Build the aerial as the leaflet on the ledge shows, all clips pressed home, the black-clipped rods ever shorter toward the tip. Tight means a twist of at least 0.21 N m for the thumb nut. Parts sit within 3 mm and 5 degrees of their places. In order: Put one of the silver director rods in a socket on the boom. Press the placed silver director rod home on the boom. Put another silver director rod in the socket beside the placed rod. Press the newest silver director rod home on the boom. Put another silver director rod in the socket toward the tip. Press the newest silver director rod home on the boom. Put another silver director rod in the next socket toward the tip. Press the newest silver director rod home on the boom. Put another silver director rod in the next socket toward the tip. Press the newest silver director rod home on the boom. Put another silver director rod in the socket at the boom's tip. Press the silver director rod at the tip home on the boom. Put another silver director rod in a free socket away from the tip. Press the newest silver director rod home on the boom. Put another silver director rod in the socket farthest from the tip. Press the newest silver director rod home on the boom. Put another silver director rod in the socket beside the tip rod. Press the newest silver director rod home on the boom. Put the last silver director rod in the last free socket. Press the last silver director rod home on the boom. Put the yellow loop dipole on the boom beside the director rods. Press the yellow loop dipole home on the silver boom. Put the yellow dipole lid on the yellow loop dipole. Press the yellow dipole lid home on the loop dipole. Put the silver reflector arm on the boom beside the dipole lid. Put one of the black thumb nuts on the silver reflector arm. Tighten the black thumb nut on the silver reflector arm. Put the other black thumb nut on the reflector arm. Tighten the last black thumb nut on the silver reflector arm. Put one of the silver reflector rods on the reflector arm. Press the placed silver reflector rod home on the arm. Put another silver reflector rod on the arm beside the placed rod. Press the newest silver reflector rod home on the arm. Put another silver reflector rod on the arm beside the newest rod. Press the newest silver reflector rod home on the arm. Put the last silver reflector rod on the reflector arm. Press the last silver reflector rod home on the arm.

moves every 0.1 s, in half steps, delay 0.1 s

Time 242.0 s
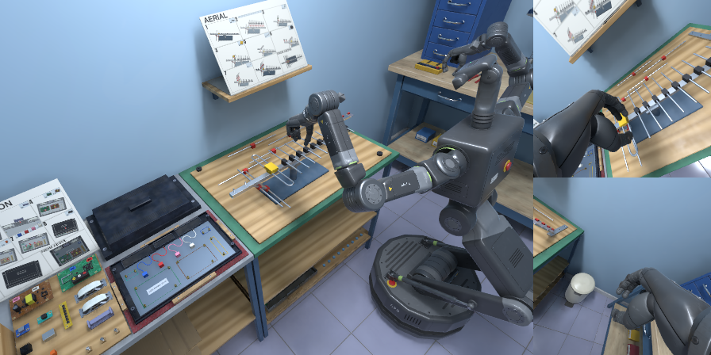C541 R702653598494599508446490584028t515525624i524568625m507568625r490540566l479539560e776660577 L522658484499600501562501422028t515475625i524431626m506432625r490460566l479461559e560663413

L559476470
L547484474
L535488481
L520492489
hold
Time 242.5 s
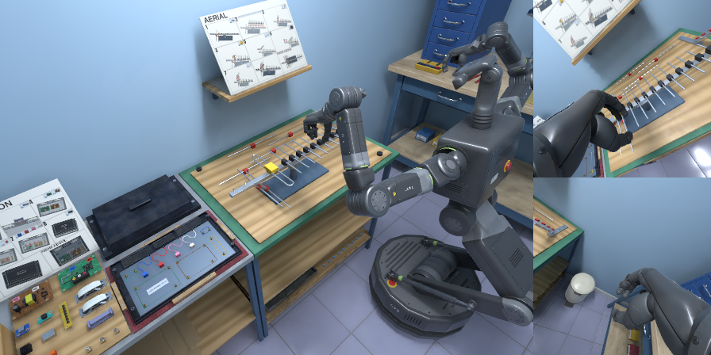C541 R702653598494599508446490584028t515525624i524568625m507568625r490540566l479539560e776660577 L535653477499600501562501422028t515475625i524431626m506432625r490460566l479461559e562664409

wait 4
L500500500
hold
hold
L500500502
hold
B500501499
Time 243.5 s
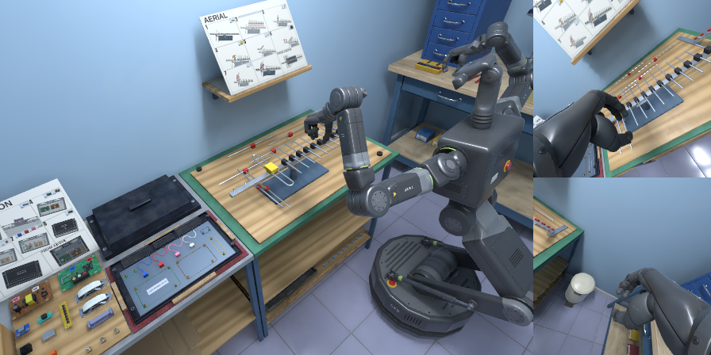C541 R702653598494599508446490584028t515525624i524568625m507568625r490540566l479539560e776660577 L535653477500600501562501422028t515475625i524431626m506432625r490460566l479461559e562664409

B500504494
B499509485
B498515473
B497522461
B497528450
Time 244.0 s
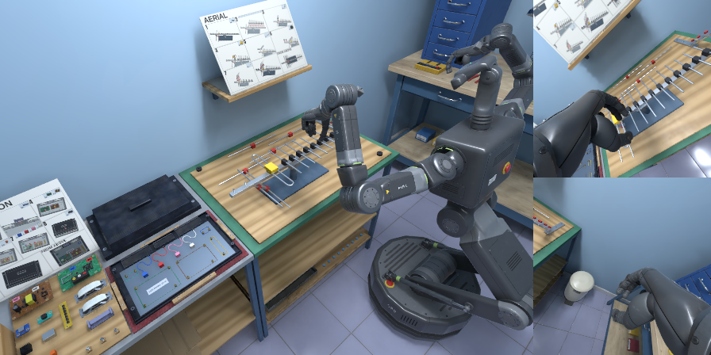C541 R706653595494599508451490587028t515525624i524568625m507568625r490540566l479539560e778660571 L533653483500600500558501418028t515475625i524431626m506432625r490460566l479461559e557664412

B496533441
B496537434
B496540428
B496542424
B496545420
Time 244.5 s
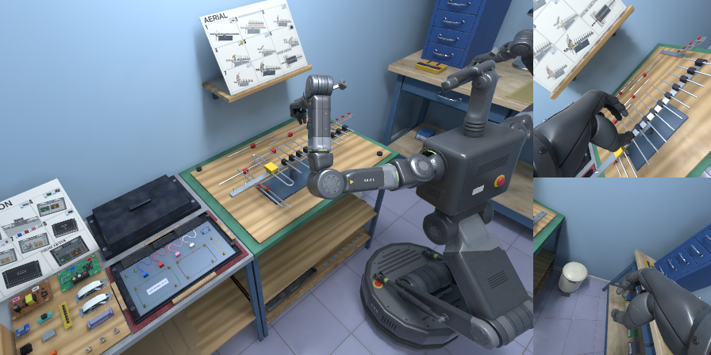C541 R720653573497599510472490596028t515525624i524568625m507568625r490540566l479539560e784660537 L525653505500600501537501407028t515475625i524431626m506432625r490460566l479461559e534664430

B496545419
B497545419
B497543422
B496541428
B496537433
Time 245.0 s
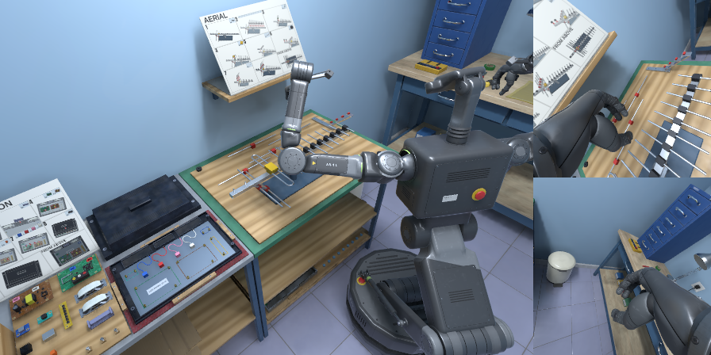C541 R729652542500599510504490599028t515525624i524568625m507568625r490540566l479539560e778660482 L523653538500600500506500400028t515475625i524431626m506432625r490460566l479461559e507664467

B497533440
B497528450
B497523460
B498517470
B499510481
